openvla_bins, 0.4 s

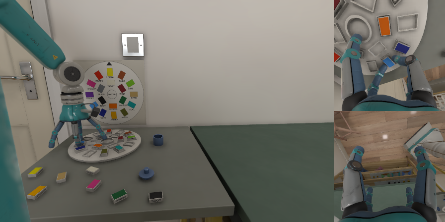R 512 54 -242, 0 97 25, -66 -19 73, 126, tips 0 -73 123, 72 0 123, 0 72 123, -72 0 123. L -287 98 504, 0 97 25, 39 23 -89, 19, tips 0 16 123, 76 0 121, 0 -17 123, -75 0 122. Base. Head 49 15. Camera 246, 0 -97 -25

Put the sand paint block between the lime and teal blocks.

128 128 128 128 128 128 255 128 128 128 128 128 128 128 128 128 128 128 128 128 114 124 128 128 128 79 128 133 128 140 128 120 128 124 128 118 128 122 128 128 128 128 128
